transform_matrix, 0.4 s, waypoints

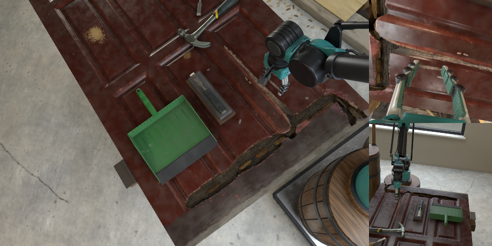R 260 -506 858, 0 0 -100, 1 -100 0, 61. Camera 630 -207 1793, -4 -37 -93, -81 55 -19
matrix: 1.000 0.012 -0.001 0.260 0.012 -1.000 0.003 -0.506 -0.001 -0.003 -1.000 0.858; gripper: 0.061

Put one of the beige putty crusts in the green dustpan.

matrix: 1.000 0.009 0.003 0.327 0.009 -1.000 0.000 -0.515 0.003 0.000 -1.000 0.918; gripper: 0.051
